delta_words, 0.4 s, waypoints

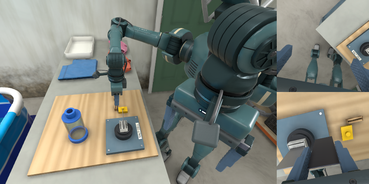R -85 490 517, -4 100 0, -17 -1 98, 44. L 120 264 160, 0 100 0, -70 0 71, 110. Base. Camera 1484, 3 65 76, 100 -4 0

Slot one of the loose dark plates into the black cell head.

R right 4 up 3 near 13 tipaway 0 close 9 L right 0 B500500500
